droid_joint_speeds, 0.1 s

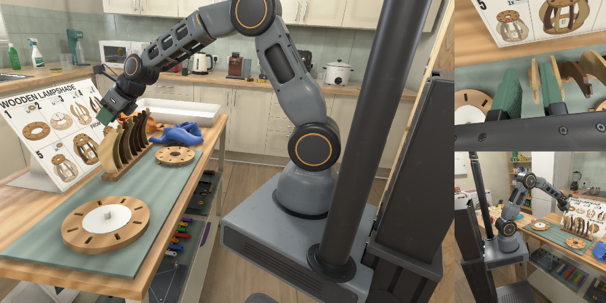R joints -15 26 96 23 20 148, 623 182 217, 56 30 -77, 47 -88 0, 25. Torso joints 541. Base. Camera -100 600 466, 51 -76 -41, -81 -58 6

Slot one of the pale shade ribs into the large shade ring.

[0.00, 0.11, 0.13, 0.31, -0.22, -0.33, 0.73, 0.000, 0.000, 0.000, 0.00]
